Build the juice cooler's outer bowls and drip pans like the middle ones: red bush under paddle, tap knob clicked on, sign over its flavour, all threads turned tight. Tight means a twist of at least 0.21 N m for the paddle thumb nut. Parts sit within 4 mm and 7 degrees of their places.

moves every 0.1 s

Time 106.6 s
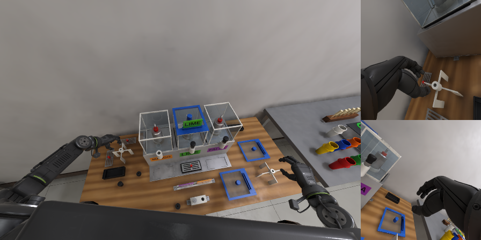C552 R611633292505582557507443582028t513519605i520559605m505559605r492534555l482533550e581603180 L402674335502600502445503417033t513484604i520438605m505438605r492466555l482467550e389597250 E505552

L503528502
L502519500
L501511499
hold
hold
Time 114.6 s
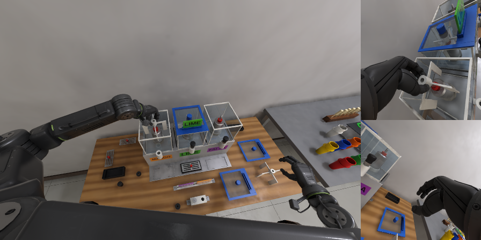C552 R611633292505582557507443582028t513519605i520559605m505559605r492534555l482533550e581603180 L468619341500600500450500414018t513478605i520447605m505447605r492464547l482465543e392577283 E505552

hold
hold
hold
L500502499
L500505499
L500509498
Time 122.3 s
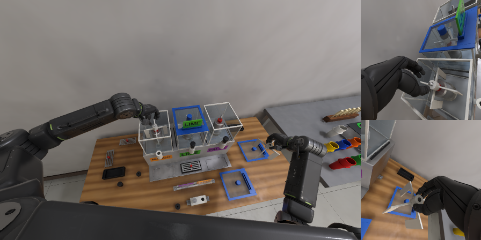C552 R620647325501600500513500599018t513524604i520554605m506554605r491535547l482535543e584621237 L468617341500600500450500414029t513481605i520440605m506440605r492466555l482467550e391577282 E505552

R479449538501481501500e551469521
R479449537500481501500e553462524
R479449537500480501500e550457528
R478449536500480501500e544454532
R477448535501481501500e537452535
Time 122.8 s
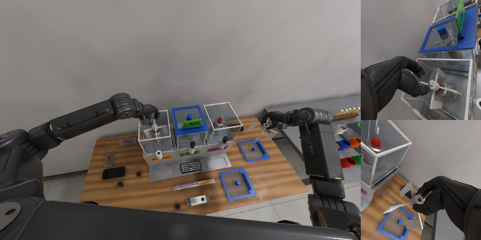C552 R610625342501600500483501599018t513524604i520554605m506554605r491535547l481535543e605606248 L468617340500600500450500414029t513481605i520440605m506440605r492466555l482467550e391577282 E505552

R476448533501481501500e529452537
R475447531501481501500e521452538
R473447529501480501500e514453539
R470449525501480501500e508455538
R466454522500480501500e502459536
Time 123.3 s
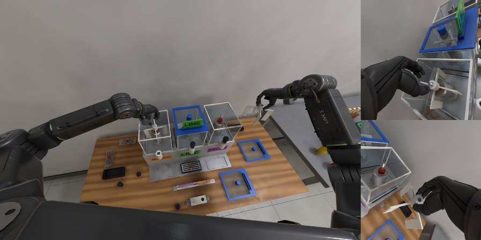C552 R598603355501600500455500590018t513524604i520554605m506554605r491535547l481535543e614586263 L468617340500600500450500414029t513481605i520440605m506440605r492466555l482467550e391577282 E505552

R462461517500480501500e498464532
R457467513501479501500e494470530
R452476507501479501500e494474524
R448483502501478501500e493477522
R445489496500479501500e495477517
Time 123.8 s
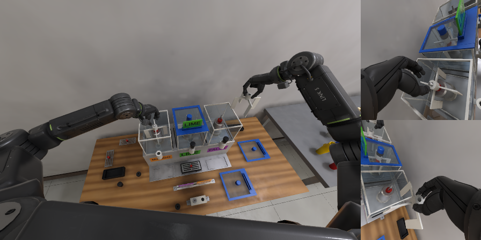C552 R578592359501600500430500571018t513524604i520554605m506554605r491535547l481535543e613573274 L468617340500600500450500414029t513481605i520440605m506440605r492466555l482467550e391577282 E505552

R444493492500479501500e495478515
R449499490500482501500e495483512
R456507490501484501500e495488510
R467516491501489501500e497493506
R477525493500492501500
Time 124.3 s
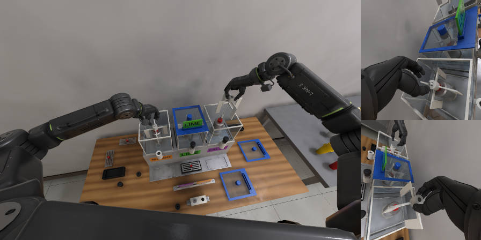C552 R559595355500600500415500552018t513524604i520554605m506554605r491535547l481535543e611566279 L468617340500600500450500414029t513481605i520440605m506440605r492466555l482467550e391577282 E505552

R488533496
R495539498
R500540498
R501537498
R500531498
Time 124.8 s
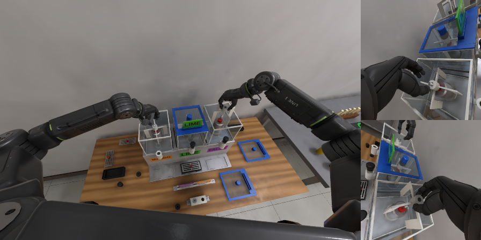C552 R557611355500600500413500550018t513524604i520554605m506554605r491535547l481535543e610571278 L468617340500600500450500414029t513481605i520440605m506440605r492466555l482467550e391577282 E505552

R500525498
R500515499
R500507499
hold
hold
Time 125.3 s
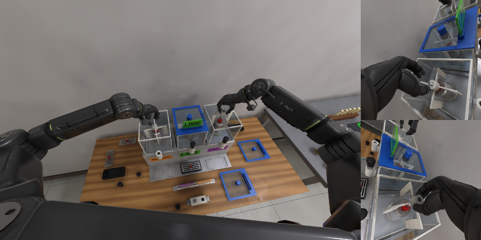C552 R557617355500600500414500550018t513524604i520554605m506554605r491535547l481535543e610574278 L468617340500600500450500414029t513481605i520440605m506440605r492466555l482467550e391577282 E505552

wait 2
R500499500t503515496r500501499
R500499501499501501500
R500501501
R500502500
R500504499
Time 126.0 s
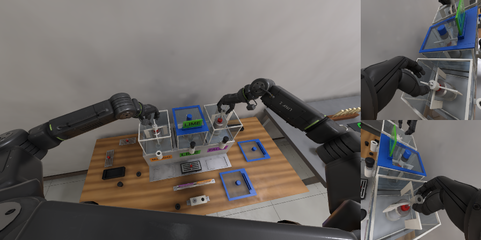C552 R557617355499600499414499551018t514524605i520555605m506554605r491536547l481535543e609574278 L468617340500600500450500414029t513481605i520440605m506440605r492466555l482467550e391577282 E505552

R500504499
R500505499
R500504499
hold
hold
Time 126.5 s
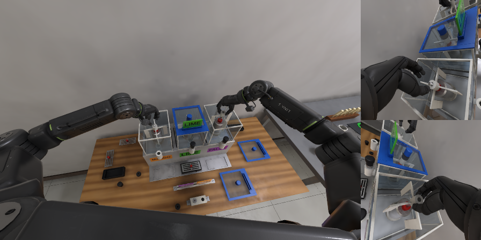C552 R557619356499600499414499551018t514524605i520555605m506554605r491536547l481535543e609575278 L468617340500600500450500414029t513481605i520440605m506440605r492466555l482467550e391577282 E505552

hold
R500502498
R500505498
R500509498
R500511499
R500513499t501515495
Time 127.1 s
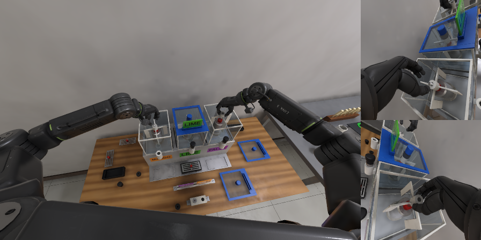C552 R557622355499600499414499551018t514524605i520555605m506554605r491536547l481535543e609576278 L468617340500600500450500414029t513481605i520440605m506440605r492466555l482467550e391577282 E505552

R500514499
R500513499
R500511499
R499509498
R499506498
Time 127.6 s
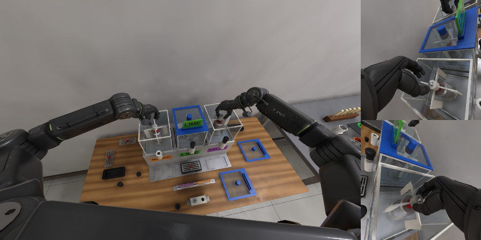C552 R557628356499600499414499551018t514524604i520555605m506554605r491536547l481535543e608578278 L468617340500600500450500414029t513481605i520440605m506440605r492466555l482467550e391577282 E505552

hold
hold
R500500499
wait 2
R500499499t500511497i499493498m500496499 L490496496t500502500i499497500m500498500
Rt500504499i500498499m500499499 L479492493500501500500t500505500i499495500m500495500
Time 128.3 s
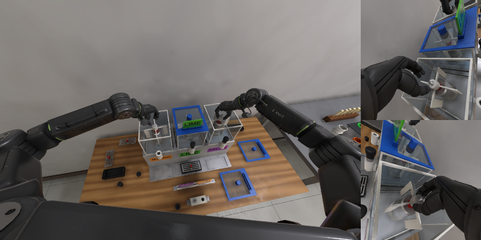C552 R557629356499600499414499551018t514524604i520555605m506554605r491536547l481535543e607579278 L467617340500600500450500414031t513482605i520439605m506439605r492466555l482467550e391576281 E505552

R500498499t500499500i500501500m500501500 L466489488
R499497498t500499500i500501500m500501500 L457490483500502500500
R499494498t500498500i500502500m500502500 L451494476500503500500
R500490498t500498500i500502500m500502500 L450501470500503500500
R500483498t501496500i500504500m500504500 L454510465500503500500
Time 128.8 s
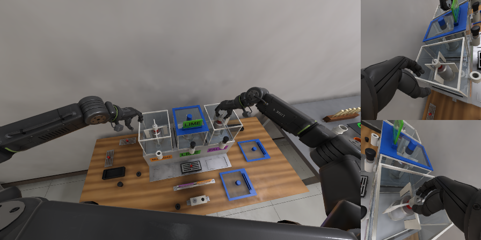C552 R557627355499600499414500551024t513521605i521558605m506557605r491536547l481535543e608578278 L448615331500600500447500415038t513486605i519435605m506435605r492466555l482467550e379565265 E505552

R500477499t500498500r500499501l500499501 L461520463
R501474499i499502500l500500502 L471533464499502500500
R501475500r500499505l500499503 L479543466499502500500
R501483499t499500500r500499504l501498505 L486552470
L490557474500502500500
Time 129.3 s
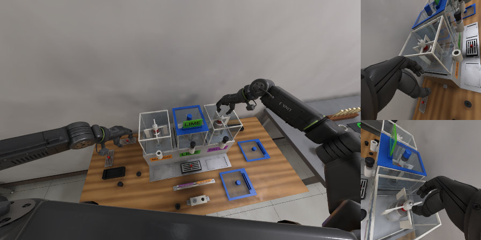C552 R557617356499600499414499551029t513519605i520560606m506560605r491534551l482533547e609574279 L437631317500600500444500417038t513486605i519435605m506435605r492466555l482467550e374556252 E505552

Rr500498503l500500502 L494561477
Rr500499503l500500501 L496562479
Rr500500502l500500501 L497563481
L498563482
Rr500501501 L498563484500501501500
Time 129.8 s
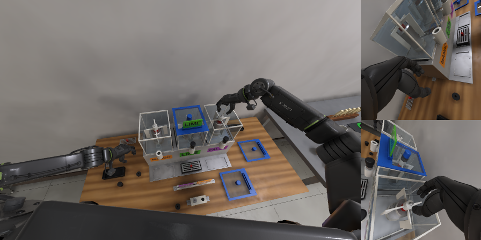C552 R557617356499600499414499551029t513519605i520560606m506560605r491533554l482533549e609574278 L435659309500600500443500418038t513486605i519435605m506435605r492466555l482467550e375566253 E505552

Rl501500501 L499563485e512540504
Rr500500501 L499563487e515543502
L499563488
L499561489
L499556491
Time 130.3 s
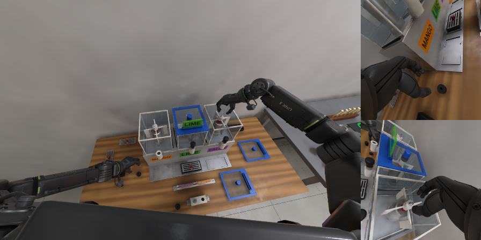C552 R557617356499600499414499551029t513519605i520560606m506560605r492534555l482533550e609574278 L434687304500600499442500418038t513486605i519435605m506435605r492466555l482467550e382585253 E505552

L499548493
L499539495
L500529496
L500520497
hold
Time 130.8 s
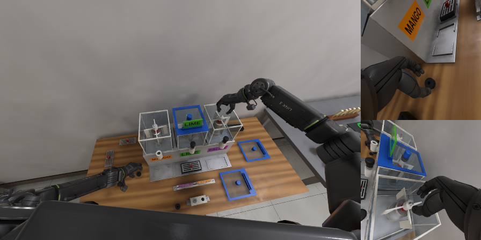C552 R557617356499600499414499551029t513519605i520560606m506560605r492534555l482533550e609574279 L434702302500600500443499418038t513486605i519435605m506435605r492466555l482467550e390598250 E505552

L500504499
hold
hold
hold
L500503499
L501507499500501499500
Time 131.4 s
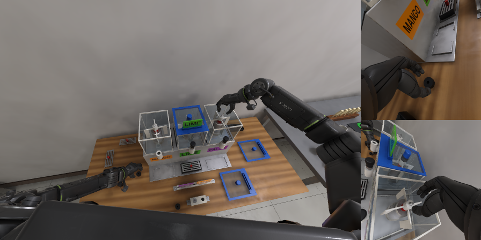C552 R557617356499600499414499551029t513519605i520560606m506560605r492534555l482533550e609574279 L434703302500600500443500418038t513486605i519435605m506435605r492466555l482467550e391599250 E505552

L501513499
L501516500t500496500i500503500m500503500
L501514499t500493500i500505500m500505500
L500510499i500505500m500505500
Lt500495500i500505500m500505500
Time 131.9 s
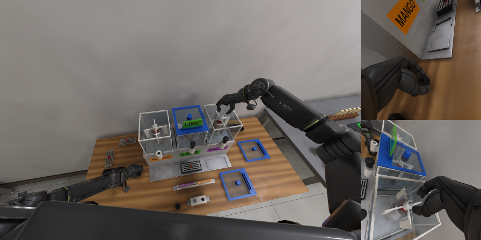C552 R557617356499600499414499551029t513519605i520560606m506560605r492534555l482533550e609574278 L434708302501600500442500419027t513480605i519440605m506440605r492466555l482467550e394604249 E505552

R500499499 Lt500496500i500505500m500505500
Lt499500500i500506500m500502500
Lt500495498i500502499
L500500500t501488497i500503499m500503499r500500498l501500498
Lt502482495i499505498m499506497
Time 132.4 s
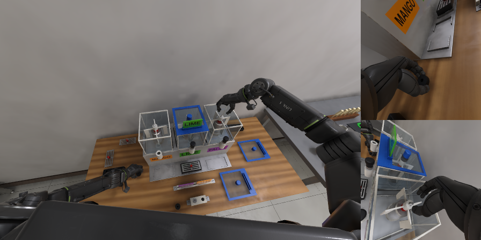C552 R557617356499600499414499551029t513519605i520560606m506560605r492534555l482533550e609574279 L434709302500600500442500419024t513478604i520442605m506441605r492466554l482467549e395604249 E505552

Lt502485496r500500497
Li499508498m500508497l500500498
Lr500500498
Lr500500498l500500498
hold
L500499499m499507498r500500498l501499498
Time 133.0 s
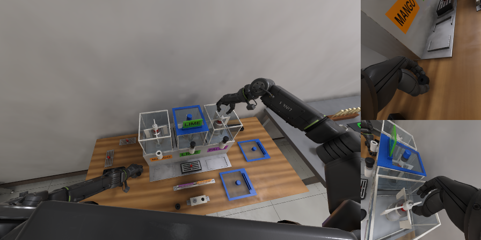C552 R557617356499600499414499551029t513519605i520560606m506560605r492534555l482533550e609574279 L434709303500600500442500419023t513478604i520443605m506442605r492466551l482467546e395604249 E505552

L500495499
L500490499r500500498l500500498
L499482503500499500500
L498475507500498500500
L497466514500496500500t501486496r499499499l500499499
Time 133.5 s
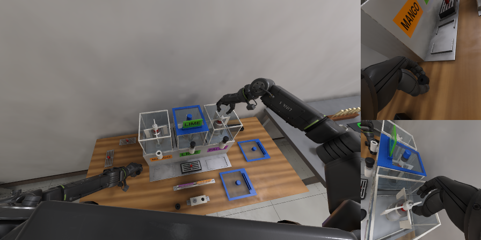C552 R557617356499600499414499551029t513519605i520560606m506560605r492534555l482533550e609574279 L434704304500600500443500418023t513478604i520443605m505442605r492466548l482467544e392600251 E505552

L496458519500495500500
L494451525500493500500
L494447528500492500500
L494444531500491500500r500499499l500499500
L495443531500491500500
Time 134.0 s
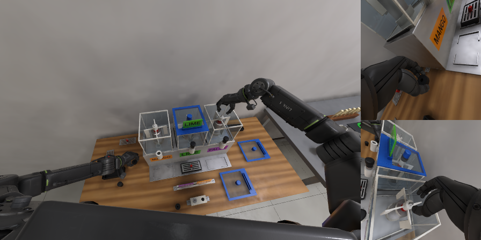C552 R557617356499600499414500551029t513519605i520560606m506560605r492534555l482533550e609574279 L432683315500600500452500412023t513478604i520443605m505442605r491465547l482465543e383586257 E505552

L496441531500491500500
L498441530500491500500e490465512
L500440529500491500500
L502440528500490500500
L505439525500490499500
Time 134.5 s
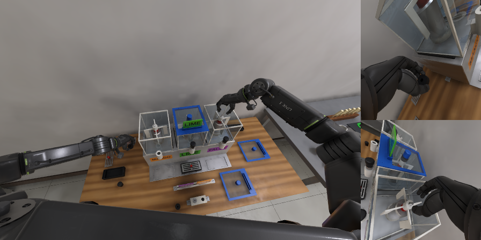C552 R557617356499600499414500551029t513519605i520560606m506560605r492534555l482533550e609574278 L431657328500600500465500406023t513478604i520443605m505442605r491464547l482465543e379571262 E505552

L507438523500490499500
L510437521500490500500
L513437519500490500500
L518439516500490500500
L523441513500489500500
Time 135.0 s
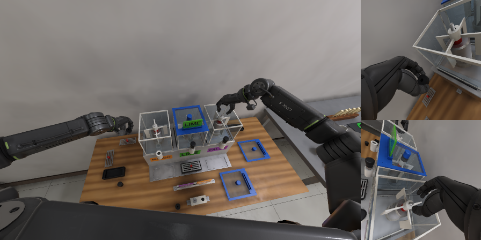C552 R557617356499600499414500551029t513519605i520560606m506560605r492534555l482533550e609574278 L435630338501600500480500402023t513478604i520443605m505442605r491464547l482465543e378565264 E505552

L530448511500488500500
L538456508500486500500
L547468504500484500500e526513544
L554479501501484500500e534508552
L555493498500485500500e535486556
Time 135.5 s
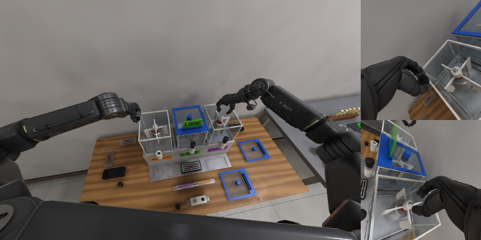C552 R557617356499600499414500551029t513519605i520560606m506560605r492534555l482533550e609574278 L452613341501600500501500400023t513478604i520443605m505442605r491464547l482465543e386568279 E505552

L550503496500487500500e538465556
L537510496500489501500e534462546
L525513496501492501500e527473532
L513514496e520487519
L506513497e511494510
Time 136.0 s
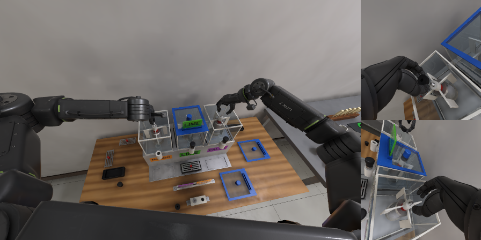C552 R557617355499600499414499551029t513519605i520560606m506560605r492534555l482533550e609574278 L468616340500600501516501401023t513478604i520443605m505442605r491464547l482465543e399557296 E505552

L501509498
hold
hold
hold
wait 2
L501501498499500499500
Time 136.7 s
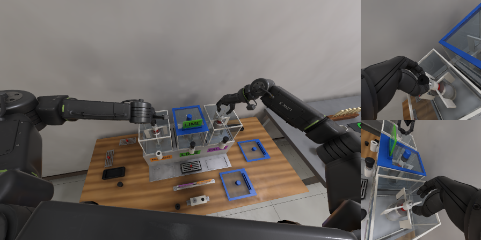C552 R557617355499600499414499551029t513519605i520560606m506560605r492534555l482533550e609574278 L468619340500600500516500401023t513478604i520443605m505442605r491464547l482465543e400556297 E505552

L501503498499500498500e503497502
L501505498e501494502
L500505499t500486497m501507498r500499500e503493503
L500505499e503494503
L500506499e505495504
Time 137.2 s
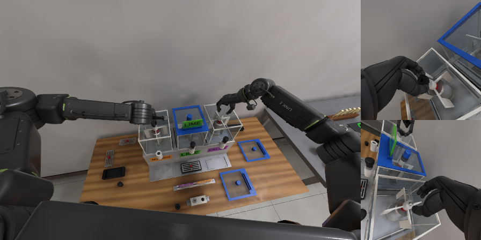C552 R557617355499600499414499551029t513519605i520560606m506560605r492534555l482533550e609574278 L469621340502600499516499401023t512478604i520443605m506442605r492464547l482465543e401554298 E505552

L499506498e503495503
L499506499e504497503
L499505499
L500504499
Lt502485496m499507498
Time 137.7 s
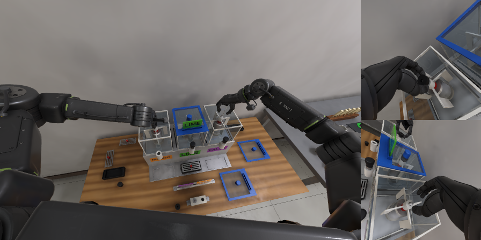C552 R557618355499600499414499551029t513519605i520560606m506560605r492534555l482533550e609574278 L469624340502600500516499401023t512478605i520443605m506442605r492464547l482465543e402554299 E505552

L499499499
hold
hold
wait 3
L500500499500523500500t504482494i498509497m499509497
L500500499501546500500t505472489i498514496m499513495e475492479
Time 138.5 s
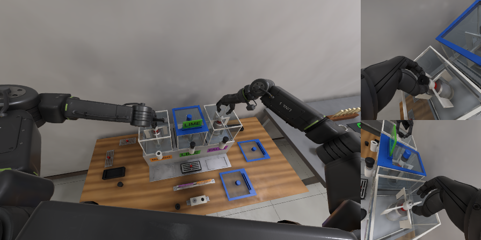C552 R557618355499600499414499551029t513519605i520560606m506560605r492534555l482533550e609574278 L469624340502600499511499401023t513478605i520443605m505442605r492464547l482465543e401553298 E505552

L499500498501563499500t505470487i498515495m499514494
Re498501502 L499500498501566499500t503469487i498516495m500514494e481478481
L500500498501557498500
L501499499501546498500t501471488m500515494
L500499499501538499500
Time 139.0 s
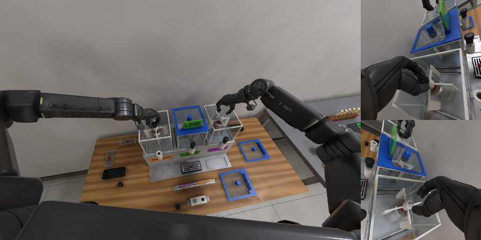C552 R557618355499600499414500551029t513519605i520560606m506560605r492534555l482533550e609574278 L469624339502600498430500428022t514477604i518443605m505443605r492464547l482465543e394545291 E505552

L500499500502535500500e510486508
L500500500502537500500
L500500500502540499500
L500499499501545499500
L500499499500553498500
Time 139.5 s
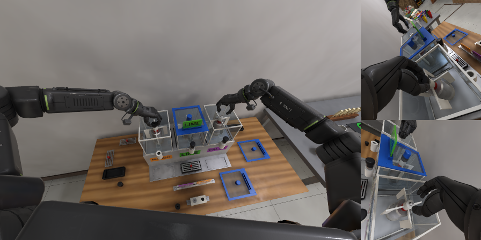C552 R557617356499600499414499551029t513519605i520560606m506560605r492534555l482533550e609574279 L468624340501600500403501477022t515477604i518443605m506443605r492464547l482465543e395548293 E505552

L501499499500561499500t499470487e525526522
L501499499501567499500
L502499499501566499500t499476491i500513496m499511496e543512532
L501499499500549500500t499490498i500505499m500504499
L501498500500525501500t500501500i499499500m500499500
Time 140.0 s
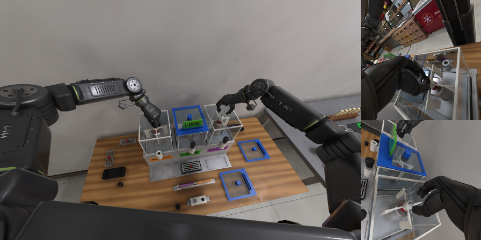C552 R557617355499600499414500551029t513519605i520560606m506560605r492534555l482533550e609574278 L469623340502600500422502562022t515478605i520443605m505443605r492464547l482465543e408555303 E505552

L501498499500490502500t500501500i499499500
L500499499500460502500t499501500i499499500m500498500e477493485
L499499498500440501500t499501500i500498500m500498500
L498499498500434500500t499503500i500496500m500496500
L499499498500439500500m500498500e475481478
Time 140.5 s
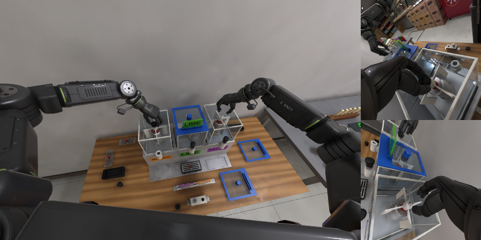C552 R557616355499600499414499551029t513519605i520560606m506560605r492534555l482533550e609574278 L468623340499600500401499515029t515481605i519439606m505440605r492464547l482465543e399551296 E505552

L500499498500448500500t500503500i500499500r500500501l500500501
L501499498501455500500t499501500i501501500r500502503l500502502
L501499498501459499500t498500500r500503504l501502505e498476496
L502498497500460499500r500501504l500501503e497495496
L502499497500461499500r500500503e490518492
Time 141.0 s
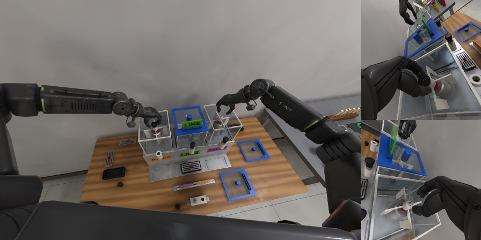C552 R557618355499600499414499551029t513519605i520560606m506560605r492534555l482533550e609574278 L468624340499600500415499448032t514483605i520438606m505439605r492466551l482467547e394543292 E505552

L501499499500458499500t499496500i500504500m500503500r500500504l500501503
L499499501501449500500t499494500i500506500m500505500l501501503
L499499501501439500500t499494500i500506500
L500499501502432500500t500494500i500501500m499500500r500500501
L500498500502440500500t501492498i499505499m500504499e527513525
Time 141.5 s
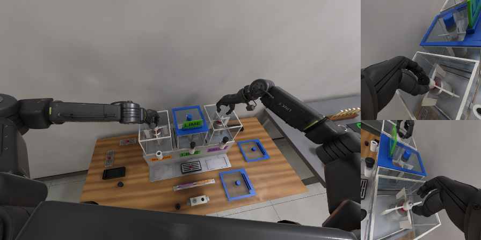C552 R557618356499600499414499551029t513519605i520560606m506560605r492534555l482533550e609575278 L468624340500600499477499403025t512479605i520442606m505441606r492466555l482467550e395555293 E505552

R500499499 L500498500502481500500t503481494i499511497m500509497r500500498l500499498
L500499500501525500500t505470488i498516495m500514495l500500498e492487493
L499499499500556501500t506468486i498516494m499513494r500500497l501500498
L499499499500565500500l501500498
L500499499500559499500r500500498
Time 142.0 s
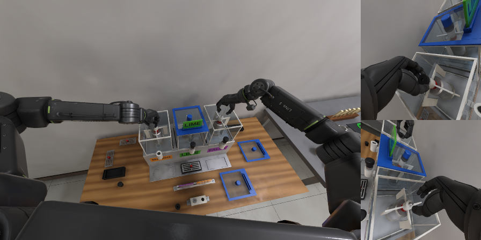C552 R557617356499600499414499551029t513519605i520560606m506560605r492534555l482533550e609574278 L469624340499600499454499411021t513477604i521443606m504443605r492466552l483467547e394551291 E505552

L501498500500549499500t503472488i497517494r500500498l500500498
L501498500500542499500r500500498l500500498e510472508
L500498501501539499500
L500498501501540499500r500500498l500499498
L501498500501541499500e504521506
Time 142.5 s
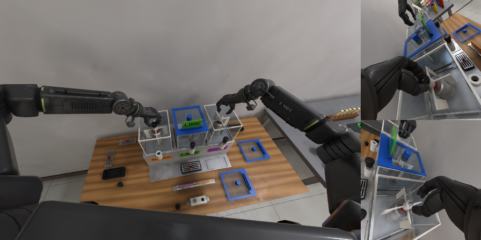C552 R557617355499600499414499551029t513519605i520560606m506560605r492534555l482533550e609574278 L468624340499600500409499459021t514477604i520443605m504444604r492466550l482467545e395544292 E505552

L501498499500546499500
L501498499500554499500t501471487m501511496r500499499l500499499
L501498499500562499500e530521526
L501498499500567499500
L501498499500561499500t500482494i499511497m500508497
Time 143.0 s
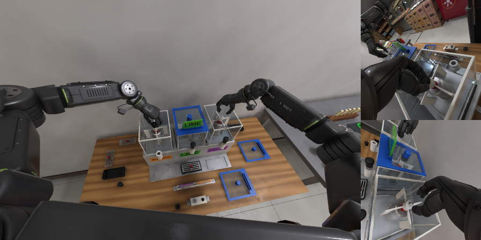C552 R557617355499600499414500551029t513519605i520560606m506560605r492534555l482533550e609574278 L468624340500600500408500539021t514477604i520443605m505443605r492465548l482465543e403554299 E505552

L501498498500541500500t500497500i500502500m499502500
L500498498500512500500t500501500i500499500m499499500e511499507
L499499498500477501500t500501500i499498500m500498500
L499499498500450501500i499498500m500498500
L499499498500435501500t500501500i500498500m500497500e463488473
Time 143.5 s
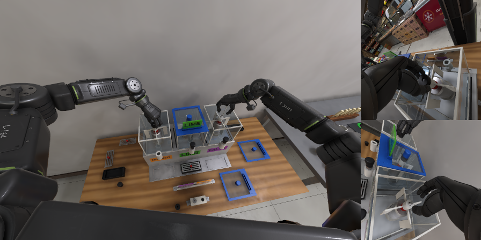C552 R557618355499600499414499551029t513519605i520560606m506560605r492534555l482533550e609574278 L468624340500600500411499546027t514480605i520440606m505442605r492465548l482465543e404554300 E505552

L499499498500434500500t500503500i500496500m500497500
L499499498500442499500i500498500m500499500
L500499498500451499500t500503500r500500502l500501501e491472490
L501499499501457499500t499501500m501500500l500501503e500470497
L501499498500460499500m501499500r500501505e500480498
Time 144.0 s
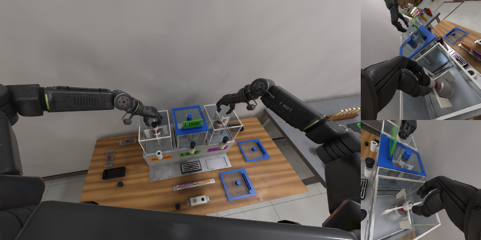C552 R557617356499600499414499551029t513519605i520560606m506560605r492534555l482533550e609574278 L468624340499600500407499464032t514483605i520438606m505440605r492465549l482466544e396544293 E505552

L502499497500461499500t499500500r500501503l500501504e492505493
L501498497500461499500t499500500l500500503e490525492
L500499499501456500500t499494500i500506500m500504501r500500503l501501504
L499499501501446500500
L500499501501437500500t500494500i500507500m500505500
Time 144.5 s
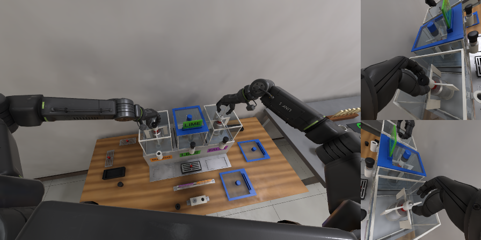C552 R557618356499600499414499551029t513519605i520560606m506560605r492534555l482533550e609574278 L469624339499600499446498416026t513479605i520441606m505440606r492466555l482467550e393551291 E505552

L500498501502432500500t500495500i500502499m500500499e526520524
L500498500502451500500t501489497i499507498m500506498l500500499e524508522
L500499500502495500500t503477492i498511496m499511496r500500498l500500498
L499499500500536500500t505468486i497516495m499516494e485486487
L498499499500561500500m500514494r500500497l501500498
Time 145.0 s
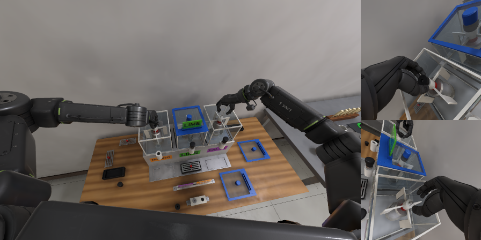C552 R557618355499600499414499551029t513519605i520560606m506560605r492534555l482533550e609574278 L468624340500600500486500401022t512478605i520444605m504444605r492466554l482467549e396554294 E505552

L499499499500564500500l501500498
Re499500502 L500499499500557499500t502470487i498516494r499500498e496474495
L501499500500548499500i498517494r499500498l500500498
L500498501501542499500e507482506
L500498501501541499500i498516495r500500498l500500498
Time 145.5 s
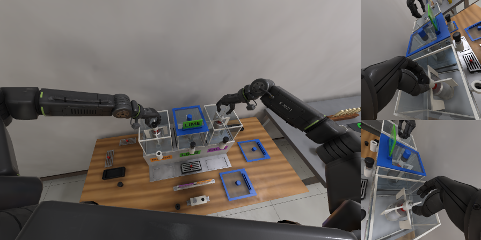C552 R557617355499600499414500551029t513519605i520560606m506560605r492534555l482533550e609574278 L468624339499600499418499443021t514477604i520443605m506443605r492467551l483467546e394544291 E505552

L500498500501543499500
L500498500500547499500
L500498500500554499500t501470487r500499498l500499499
L501498499500562499500e527523524
L501498499500567499500
